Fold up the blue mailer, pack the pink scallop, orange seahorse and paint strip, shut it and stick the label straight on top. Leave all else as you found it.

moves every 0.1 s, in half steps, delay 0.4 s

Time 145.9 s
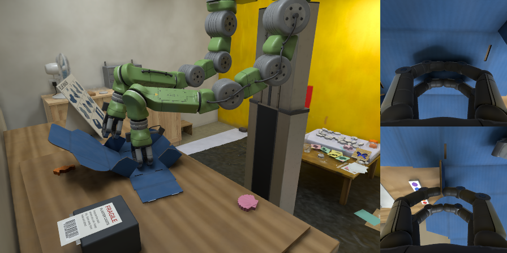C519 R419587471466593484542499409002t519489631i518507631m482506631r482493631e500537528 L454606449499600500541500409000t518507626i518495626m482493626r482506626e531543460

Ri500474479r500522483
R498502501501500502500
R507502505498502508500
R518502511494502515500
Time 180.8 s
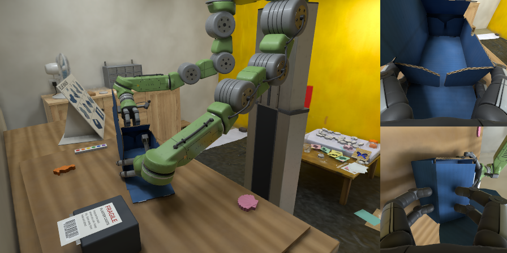C519 R442585480528561426521421442039t518473631i518528631m482527630r482472631e498537546 L458597437467542584593499537126t519583638i518418641m482423643r482572646e533538429

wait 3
R502500499506504506500
R501502497515508514500
R502504495526512526500t499501500i500501500r500499501
R501508490534518536500
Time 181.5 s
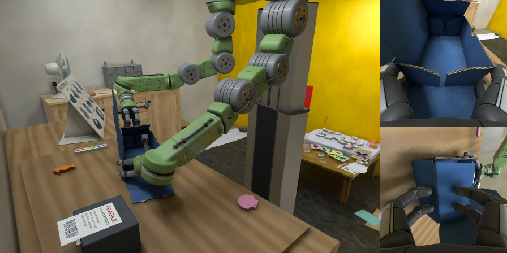C519 R442585480528561426521421442038t519473631i518527631m482528631r482473630e498537546 L458597437467542584593499537126t519583638i518418641m482423643r482572646e533538429

R500510491540520542500
R500512491542520545500
R495514491539518549500
R493514492537516553500
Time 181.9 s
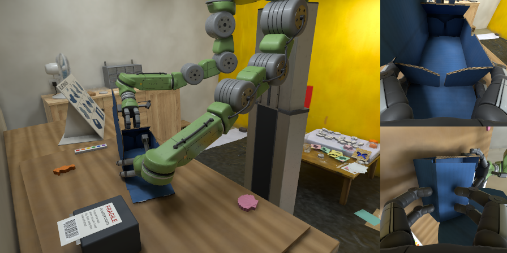C519 R441586480519571432526429434037t519473630i518527630m482528631r482473630e503537546 L458597437467542584593499537126t519583638i518418641m482423643r482572646e533538429

R492518493533512555500i500500501
R491522496530510557500
R486528496522508552500t501500500
R485532497517504546500t501499500i500499501
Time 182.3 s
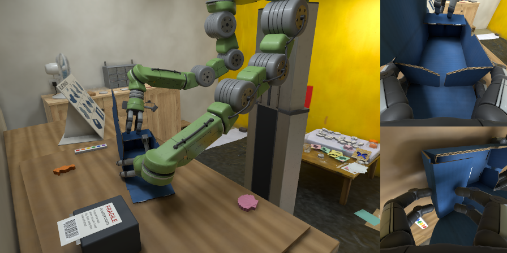C519 R440588478487588454533460414038t518473631i518528630m482527631r482472631e516540545 L458597437467542584593499537126t519583638i518418641m482423643r482572646e533538429

R486532499509502532500i500499501
R489530501503500517500t500499500
R493518504499500507500
R497506504i500498500
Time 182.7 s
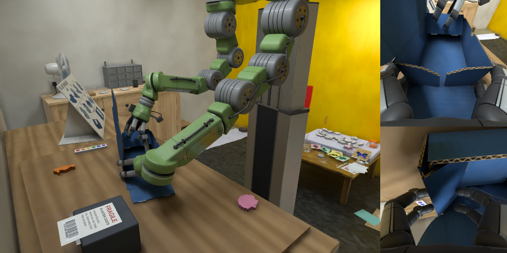C519 R437592477452584474535491407039t518474631i518528630m482527631r482472631e524545545 L458597437467542584593499537126t519583638i518418641m482423643r482572646e533538429

Ri500498500
hold
Ri500498500
hold
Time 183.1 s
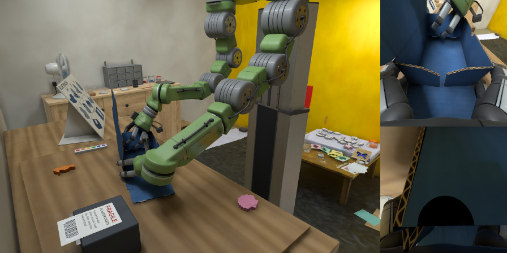C519 R434598477440577477535500406040t519473631i518529631m482527631r482472631e526549546 L458597437467542584593499537126t519583638i518418641m482423643r482572646e533538429

Ri500497499
Rt500502500i500498499m500497500r500503500 Lt500498501i500509504m500517505r500477505
R500500504499500503500t500505500i500499499m500495500r500505500 Lt500489504i500523508m500532507r500462506
R498498505498500505500m500495500r500505500 Lt500484506i500532509m500541507r500452505
R498498505m500495500r500505500 Lt500485505i500532508m500541506r500451504
Rt500502500m500495500r500505500 Lt500514496i500490497m500496500r500506498
R498498505499500503500t500502500i500499500m500495500r500505500 Lt500505502i500496501m500495500r500507497
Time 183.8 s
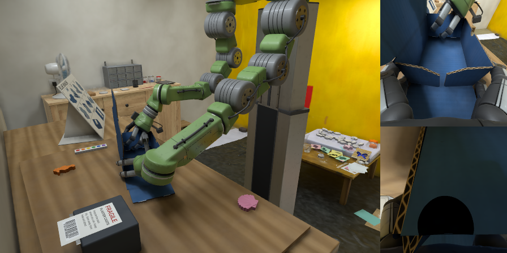C519 R434598477440577477535500406039t519473631i518528631m482527631r482473631e526549546 L458597437467542584593499537126t519583638i518418641m482423643r482572646e533538429

R498496508497500506500t500502500i500499500m500495500r500505500 Lt500504503i500497502m500494500r500507498
R498496508496500509500t500503500m500495500r500501500 Lt500500502i500499500m500496499r500497502
R499498510498500508500t500503500i500499500m500495500r500500499 L502500503500500500500t500493503i500512505m500511504r500481507
R499498507497500506500t500503500m500500499 Li500513505m500513504r500479507
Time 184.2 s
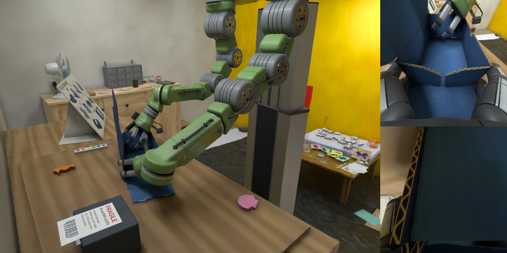C519 R434598477438575477535500406035t519478631i518528631m482521631r482479631e527549547 L458597437466542584593499537126t519575642i518424643m482426644r482573646e533538429

R499498507t500500498i500496498m500495497r500506497 L501498502t500495501i500508503m500507502r500489503
R498498505497500504500t500507495i500485494m500485491r500516492 Li500507502m500507502r500488503
Rt500513492i500476488m500477485r500523486 Lt500499500i500508503m500508503r500487504
Rt500514492i500476487m500476483r500524484 Lt500498501i500509503m500510503r500485504
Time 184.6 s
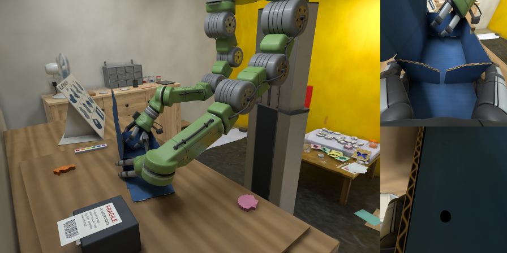C519 R433597478435572476535500406032t519480631i518528631m482517632r482480632e528550549 L458598437467542584593499537126t519582643i518417642m482421644r482574647e533538429

Rt500511494i500482490m500477484r500523485 Lt500499501i500506503m500507503r500488504
R501500502i500486493m500479485 Lt500501499i500502501m500504501r500491503
Ri500491496m500480486 Lt500502499i500499500m500502501r500493503
R503502501i500493498 Lt500502499i500499500m500501500r500495502
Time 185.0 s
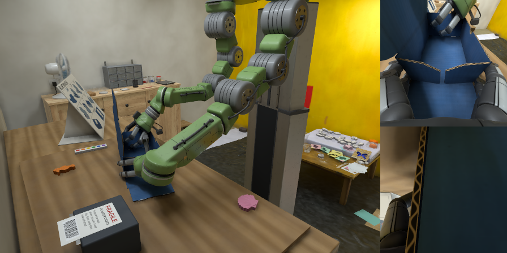C519 R433597479433570475535500406020t519484628i518521628m482513629r482485629e529551550 L458598437467542584593499537126t519578644i518421643m482423644r482572647e533538429

R503504501t500507495i500495498m500482487r500519487 Li500499500m500499500r500496502
R503506501m500481487 Li500499499m500498499r500496501
R503508501t499508495i500494498m500480486r500520486 Lt500498502i500503503m500500501r500505498
Li500504503r500505497
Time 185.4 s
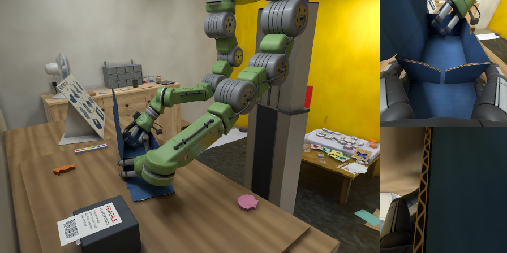C519 R432597479433570475535500406010t519487627i518513625m482510628r482488628e529551550 L458598437466542584593500537126t519579643i518420643m482423644r482573647e533538429

R503508501 Li500505504m500501501r500506497
R503510501499500503500i500495499 Lt500497501i500507503r500502498
Rt501508495 Lt500497502r500501500
Ri500496499 Lt499496502i500508504r500499501
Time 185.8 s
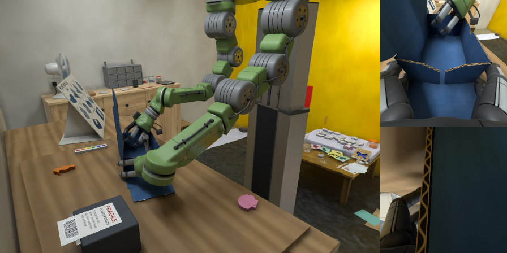C519 R432597479433570475535500406008t519488627i518512625m482510628r482488628e529551550 L459598437467542584593499537126t519580643i518418642m482421644r482574646e533538429

hold
Li500508504
Lt500495502
Rt500506496i500497499m500484489r500517489 Li500510504
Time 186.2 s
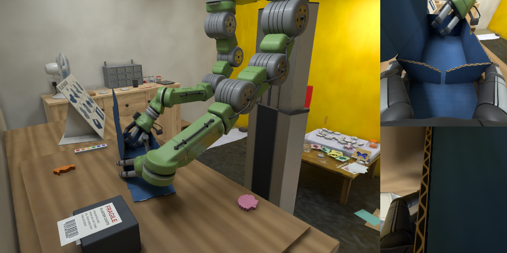C519 R432597479433570475535500406007t518488627i518511625m482510628r482488628e529551549 L459598437466542584593499537126t519580643i518420643m482422644r482579644e533538429

R504506503t500502498i500499499m500493496r500507496 Lt500494503
R504502503t500499500i500501500m500500501r500500501 Li500510504
Rt500499500m500501500r500499500 Lt501494503
Rt500498500i500502500m500502500r500498500
R501502502t500498500i500502500m500503499r500498499 Lt501493503i500509504
R502500503t500498499i500502500 Lt500493503i500510504
R507492505497500511500t500498500m500502500r500499500
